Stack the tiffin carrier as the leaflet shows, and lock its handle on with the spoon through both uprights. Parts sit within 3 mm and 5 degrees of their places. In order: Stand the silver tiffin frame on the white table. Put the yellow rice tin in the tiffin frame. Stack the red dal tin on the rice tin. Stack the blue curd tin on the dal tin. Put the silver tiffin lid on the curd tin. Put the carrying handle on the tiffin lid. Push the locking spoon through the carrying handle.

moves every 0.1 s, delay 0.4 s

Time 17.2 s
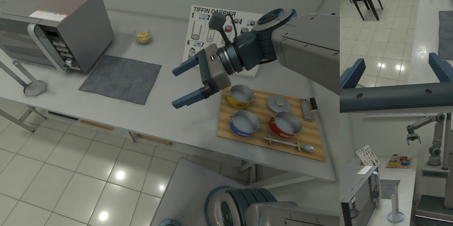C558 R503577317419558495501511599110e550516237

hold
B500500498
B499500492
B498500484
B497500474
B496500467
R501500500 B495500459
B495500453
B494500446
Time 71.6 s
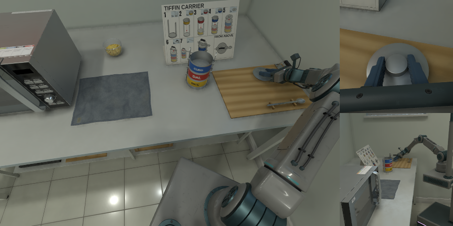C558 R630655415460555574588500548037e608577313

hold
R500490500
R500478500
R498463499
R494456499500499500500
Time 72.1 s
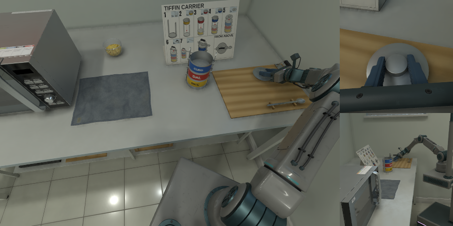C558 R630655415460555574588500548036e608577313

R483454498500494500500
R471458496500489500500
R460465495500485500500
R453469493500483500500
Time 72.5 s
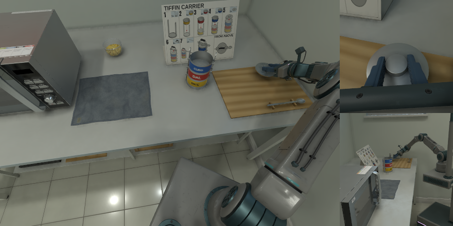C558 R630642415460555573588500548036e605569311

R451472493500482501500
R451472493500482501500e482487503
R451473492499482500500
R450473492499482500500
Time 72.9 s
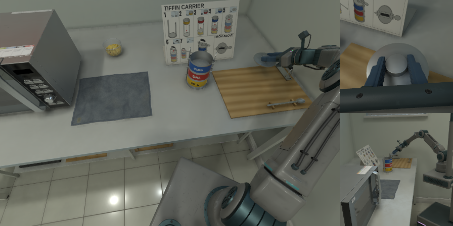C558 R614626413447555564577500564036e599559309

R451473492500482500500
R453474492500483501500
R455474493500484501500
R460477493500485500500
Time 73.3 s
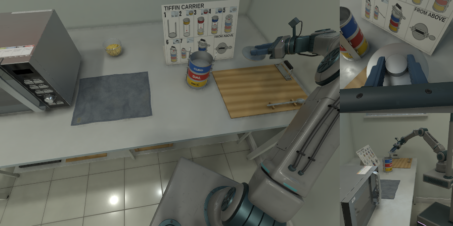C558 R593615410432555548558501582036e591554310

R470483495500489500500
R480488497500493500500
R491494498500496501500
hold
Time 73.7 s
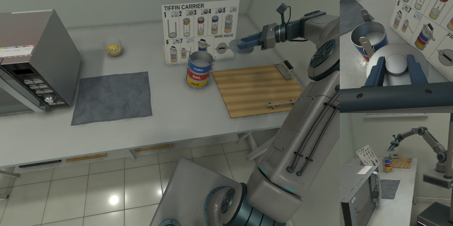C558 R575604406422555530537501593036e585551311

hold
hold
R490500499
R479500499
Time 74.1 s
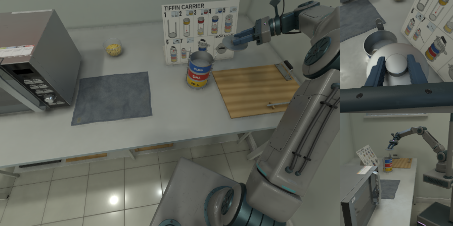C558 R569601405420554525530501595036e583550312

R466499497500500499500
R458500497
R452499496
R450500496
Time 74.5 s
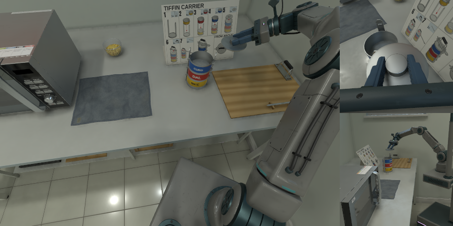C558 R565601405420554525530501595036e582549311

R456503496
R465509497
R479516499
R491523499
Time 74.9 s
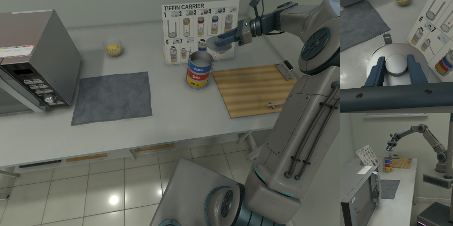C558 R546601404420555525530501595036e573542308

R499527499
R501526500
R500520500
R500514500
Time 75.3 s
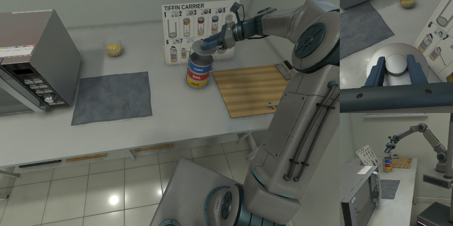C558 R536608403420555525530501595036e570541308

R500510500
R500508499
R500505500
hold
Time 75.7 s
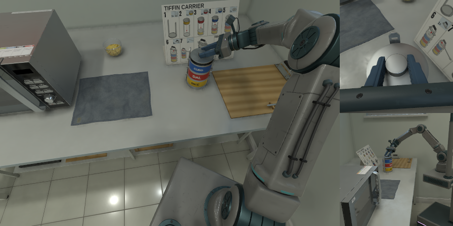C558 R536617403420555525530501595036e571544311

hold
R500501500499500500514
hold
R500500500
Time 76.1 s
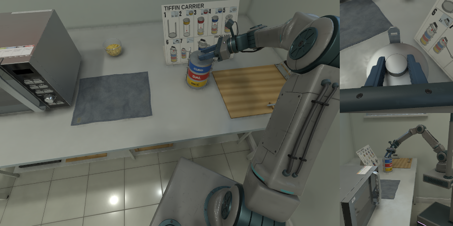C558 R536619403420555525530501595036e572545312

hold
hold
hold
R505491498
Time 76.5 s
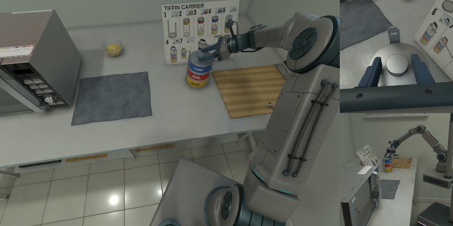C558 R536619403420555525530501595050e572545312

R511481496
R521471493
R529467492500501500500
R539472493500504500500
R546481496500508499500
R551496501500513499500
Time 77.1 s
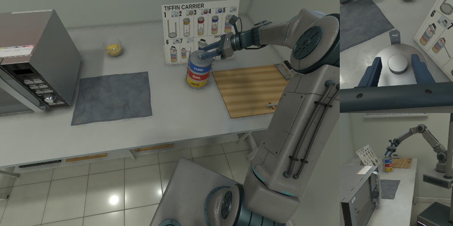C558 R540612401420555525530501595050e573542309

R553508504500517500500
R554516506500518500500
R555517506500519500500
R554517506500519500500
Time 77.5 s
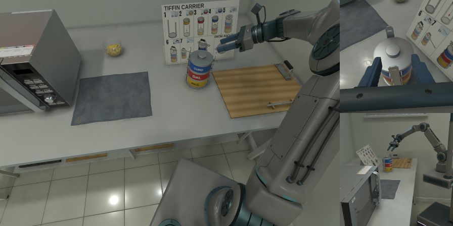C558 R559604400424556534541501591050e577539303

R554517505500518499500
R555518505500518499500
R555518505500518499500
R555517505500519499500
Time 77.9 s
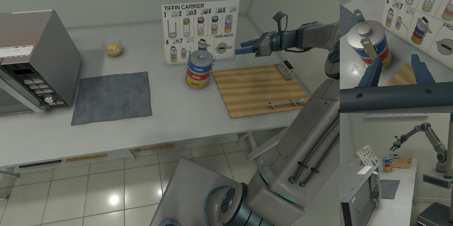C558 R581611402436556553564501577050e583540301

R555517505500519500500
R555517505500518500500
R556518504499518499500
R556517504499519499500
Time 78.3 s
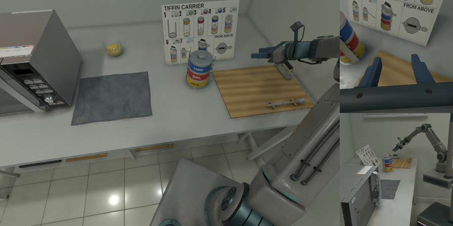C558 R605618404453556568582500557050e589544301

R555517504500519500497e511515507
R556517503500518500500
R554517503500518499500
R552516503500518499500
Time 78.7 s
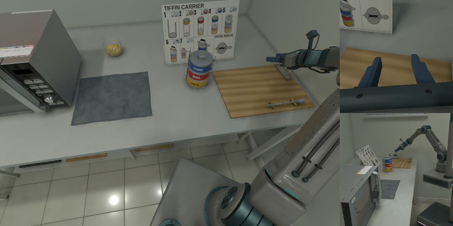C558 R628626406472557577594501533050e596549302

R546515503500516499500
R535511502500512500500
R523507501500508500500
R511503501
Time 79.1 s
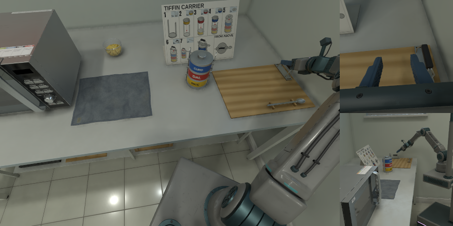C558 R651633408494557582600500508047e601557305

hold
hold
hold
R500503509
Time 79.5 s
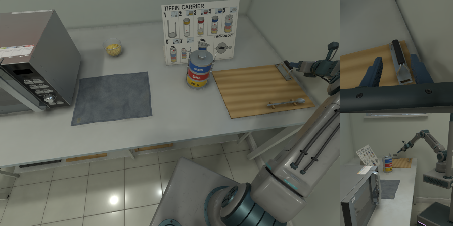C558 R662636408504558582600500495047e604562307

R500506518500500500495
R500512525
R501514527500500500496
R501517521
R500519514
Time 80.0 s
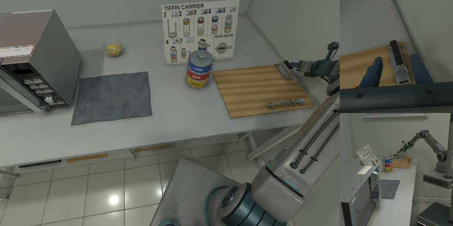C558 R663637411504558582600500495047e604565309

R501517507
R501515504
R500508502
R500503500500501499497
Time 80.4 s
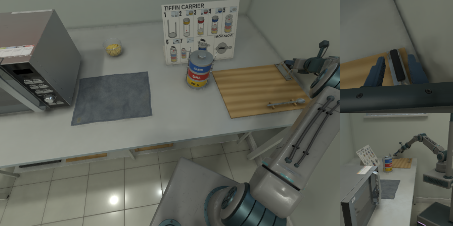C558 R663644420503558581600500496038e605575315

hold
R500500500500500500465
R500500500
hold
